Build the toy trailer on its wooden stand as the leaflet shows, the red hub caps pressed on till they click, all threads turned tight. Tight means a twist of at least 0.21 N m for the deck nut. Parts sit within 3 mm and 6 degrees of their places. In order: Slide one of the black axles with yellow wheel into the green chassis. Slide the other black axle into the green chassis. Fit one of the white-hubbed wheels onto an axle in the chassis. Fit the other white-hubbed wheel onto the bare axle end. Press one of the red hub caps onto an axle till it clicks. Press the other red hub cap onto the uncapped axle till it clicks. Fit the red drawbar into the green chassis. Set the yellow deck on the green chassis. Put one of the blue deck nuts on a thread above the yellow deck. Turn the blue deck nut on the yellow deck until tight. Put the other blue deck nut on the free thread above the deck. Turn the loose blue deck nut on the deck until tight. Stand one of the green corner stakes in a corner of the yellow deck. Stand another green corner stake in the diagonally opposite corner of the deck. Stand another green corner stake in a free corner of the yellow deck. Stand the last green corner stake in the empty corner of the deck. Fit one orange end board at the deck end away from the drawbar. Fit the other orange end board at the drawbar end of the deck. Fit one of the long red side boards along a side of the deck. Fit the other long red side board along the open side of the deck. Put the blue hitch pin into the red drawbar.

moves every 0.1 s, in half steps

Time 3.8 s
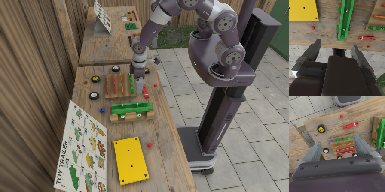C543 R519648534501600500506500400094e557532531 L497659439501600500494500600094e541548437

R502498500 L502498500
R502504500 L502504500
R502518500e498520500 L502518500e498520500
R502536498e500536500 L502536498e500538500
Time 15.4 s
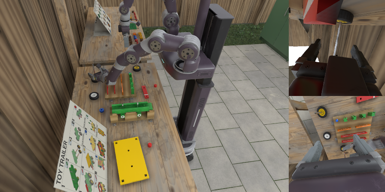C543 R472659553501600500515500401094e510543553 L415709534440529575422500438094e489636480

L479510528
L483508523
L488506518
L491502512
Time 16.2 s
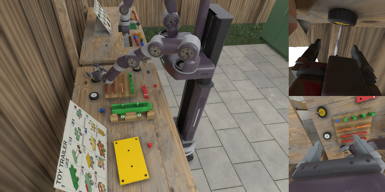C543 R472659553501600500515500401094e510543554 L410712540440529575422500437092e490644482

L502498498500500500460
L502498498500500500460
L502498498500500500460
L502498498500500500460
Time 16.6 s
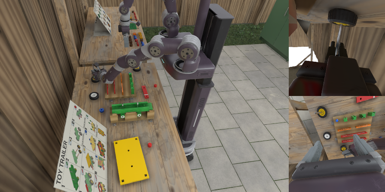C543 R472659553501600500515500401094e510543553 L410712540440530575422500437007e490645482

hold
hold
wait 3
L503472497
L502446492503496497500
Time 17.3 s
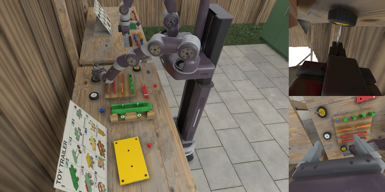C543 R472659553501600500515500401094e510543554 L410709540440530574422501437007e490642483

L496430472518482475500
R503496497500496500500 L493434447533464452500
R500482482498478500500 L483448418537446443500
R496472462494454501500 L476466396535436442500
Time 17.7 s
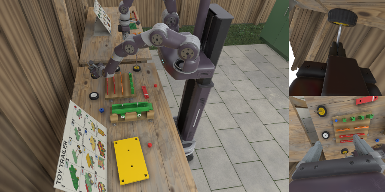C543 R472657551501600499526499403094e511543553 L407698528431537562450537422007e487622481

R489488430489426502500 L475476382533428450500
R484514402487406503500 L477478372534422458500
R482536386484398507500 L482474367538420465500
R481550381484398509500 L492472369543420471500
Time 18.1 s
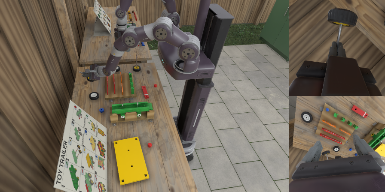C543 R468661531502600491580493440094e507545547 L403693502417546531508565424007e487609476

R482562384483400511500 L509476383552424470500
R484570388483406513500 L528488402559428466500
R487576401485416513500 L550510419555434455500
R489578420487430513500 L571532429547442445500
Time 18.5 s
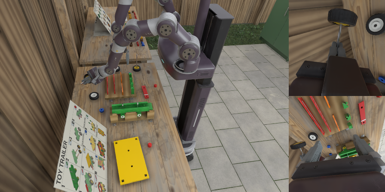C543 R464676509504598483600496501094e495557534 L410694483422562511556576467007e489598472

R492564451490456510500 L592544436538448439500
R496542479495480505500 L609546440529450435500
R501520494 L625538441517456432500
L635528444509462430500
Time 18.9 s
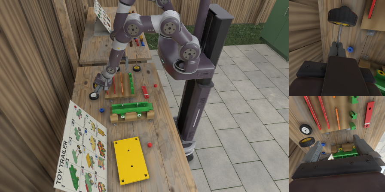C543 R463684505504598480599499516094e490565530 L430702472450587504587550500007e491590467

L641516447505472431500
L642502449500480434500
L640486449501490439500
L628468456507496448500
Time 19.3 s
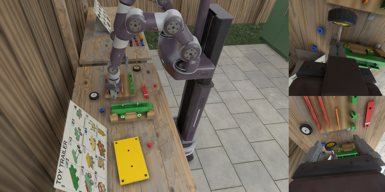C543 R463684505504598480599500515094e490566530 L462702460498600502599502515007e493582461

L588456489531500472500
L544448522552500497500
L511462523556498514500
L499486504545498520500
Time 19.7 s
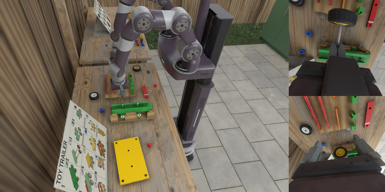C543 R463684505504598480599500515094e490566530 L470694462499594533599496514007e499576450

L497506493528498514500
L499518494
L500514498
hold
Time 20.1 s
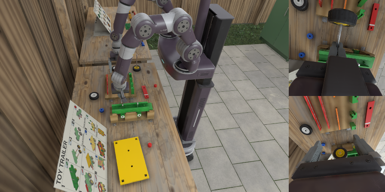C543 R463684505504598480599500515094e490566530 L469697461495591541599499515007e500581445

hold
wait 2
L502498500
hold
L503498503
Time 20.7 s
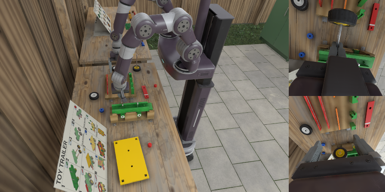C543 R463684505504598480599500515094e490566530 L469697461495591540599499515007e500581445

hold
L502498502
hold
hold
L498500530503500503500
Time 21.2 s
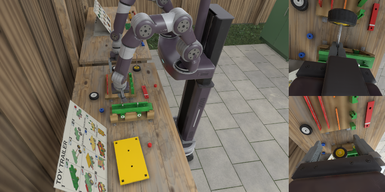C543 R463684505504598480599500515094e490566530 L470697461495591540599499515007e500581445

L493504560508500502500
R503498503 L492524572514500503500
L494546566520500502500
L495556542516500503500
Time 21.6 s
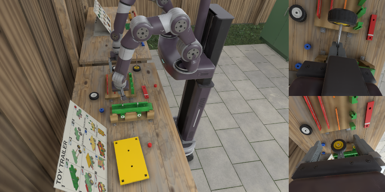C543 R464684505503598480599500515094e490565530 L468703473494588548599499515007e498588450

L498554520510500502500
L503544505
L504534499502498502500
L503522495
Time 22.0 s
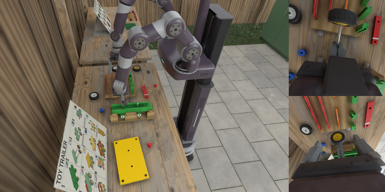C543 R463684505503598480599500515094e490565530 L467712476493586551599499515007e496598450

L502516492
L502508490
L505504489
L505498489
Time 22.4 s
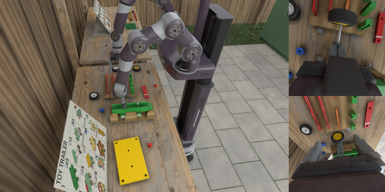C543 R463684505504598480599500515094e490565530 L468715474492586551599499515007e495600448

L505498489
hold
hold
hold
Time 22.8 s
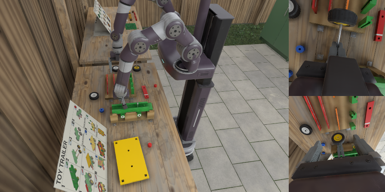C543 R464684505504598480599500515094e490565530 L468715472492586551599500515007e496600447

R503510488 L502504498490500498500
R505524477 L503510495480500498500
R506532471 L505514489472500496500
R507530469 L505514485472500496500
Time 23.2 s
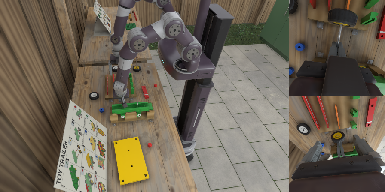C543 R464687502504598480599500515094e489569526 L468717471494590543599500515007e495599451

R506530471 L505512479478500497500
R506530471 L506506475488500499500
R506528471 L506502473494500499500
R507528469 L506500473
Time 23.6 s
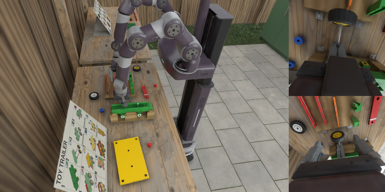C543 R465695494504598480599499515094e488575521 L469719466496596529599500515007e494598452

R506530471 L504498482
R504530470 L503498495
R506530471
R506530471
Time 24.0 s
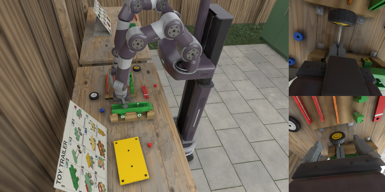C543 R466701488504598480599499515094e487582516 L470720463496596529599499516007e494598450

R506528473
R505524477498498502500
R503512486
hold
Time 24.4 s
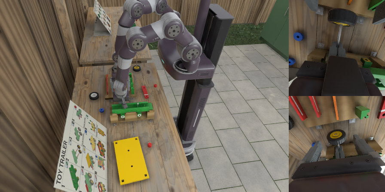C543 R467707483503598480599500516094e488587512 L470720463496596529599499516007e494598450

R500498500
hold
R502502500
R503518497
